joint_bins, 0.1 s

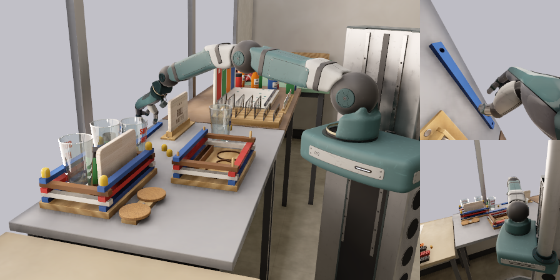R joints 80 73 39 24 -37, 197 -801 860, -33 -26 -91, 63 -77 0, 18, tips 15 24 124, 15 70 126, 7 43 74. Torso joints 608. Base. Camera 987 573 1312, -59 -74 -32, -78 62 1

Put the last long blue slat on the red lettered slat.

128 129 127 129 128 46 128 128 128 128 128 128 128 128 128 128 129 128 128
